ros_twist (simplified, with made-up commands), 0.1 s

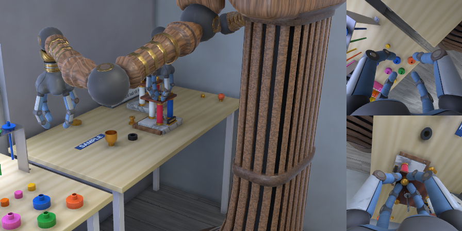R 524 -76 171, 0 0 -100, 94 -34 0, 27, tips 0 -23 179, 23 -1 179, 1 23 178, -23 1 178. L 446 560 268, 0 0 -100, 0 -100 0, 69, tips 0 45 179, 44 0 179, 0 -44 179, -44 0 179. Base. Camera -778 1442 874, 58 -72 -37, -77 -63 2

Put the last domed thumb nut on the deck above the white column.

right_twist: {linear: {x: 0.002, y: 0.003, z: 0.014}, angular: {x: 0.00, y: 0.00, z: 0.00}}
right_gripper: {position: 0.030}
right_thumb: {thumb_x: 0.000, thumb_y: -0.022, thumb_z: -0.001}
right_index: {index_x: 0.022, index_y: 0.009, index_z: 0.000}
right_middle: {middle_x: -0.009, middle_y: 0.022, middle_z: 0.000}
right_ring: {ring_x: -0.021, ring_y: 0.000, ring_z: -0.002}
left_twist: {linear: {x: 0.000, y: 0.000, z: 0.000}, angular: {x: 0.00, y: 0.00, z: 0.00}}
left_gripper: {position: 0.070}
left_thumb: {thumb_x: 0.000, thumb_y: 0.000, thumb_z: 0.000}
left_index: {index_x: 0.000, index_y: 0.000, index_z: 0.000}
left_middle: {middle_x: 0.000, middle_y: 0.000, middle_z: 0.000}
left_ring: {ring_x: 0.000, ring_y: 0.000, ring_z: 0.000}
cmd_vel: {linear: {x: 0.000, y: 0.000}, angular: {z: 0.00}}
